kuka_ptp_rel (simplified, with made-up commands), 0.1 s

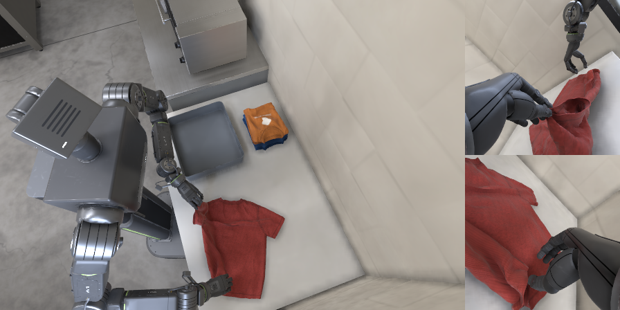R joints -32 29 10 110 -132 43 153, 337 -328 73, 6 2 -100, 94 33 6, 29, tips 13 19 104, 17 60 105, 3 60 105, -10 61 102, -23 62 92. L joints -2 38 -76 124 -50 -35 64, 241 -44 151, 36 -38 -85, -58 62 -53, 0, tips 14 -38 105, 19 -45 106, 2 -39 106, -10 -38 102, -23 -40 91. Torso joints 897. Base. Camera 441 -277 1208, -4 40 -92, 100 -1 -5

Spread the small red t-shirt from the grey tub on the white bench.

R: PTP_REL {A1 0.38, A2 -0.73, A3 -0.20, A4 -0.31, A5 -0.50, A6 0.08, A7 -0.33}
R: GRIP(29.1)
